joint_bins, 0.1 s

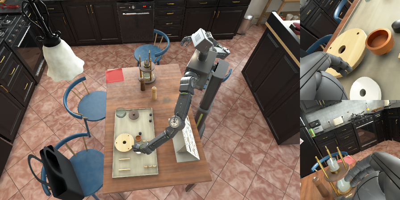R joints -49 43 66 130 120 -67 21, 300 -341 394, 8 86 -50, 100 -9 0, 27, tips 13 20 105, 18 59 106, 3 59 106, -11 60 102, -23 61 92. L joints -32 65 8 49 137 -41 -83, 255 682 53, 0 0 -100, -100 2 0, 71, tips 13 3 105, 20 -81 106, 6 -81 105, -8 -34 55, -18 -33 50. Torso joints 813. Base. Camera -83 1112 1516, 27 -52 -81, -89 -46 0

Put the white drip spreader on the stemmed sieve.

128 128 128 128 128 128 128 86 128 128 128 128 128 128 128 128 128 128 128 128 128 128 128 133 126 125 125 127 127 126 225 128 128 128 128 128 128 128 128 128 128 128 128 128 128 128 128 128 128 128
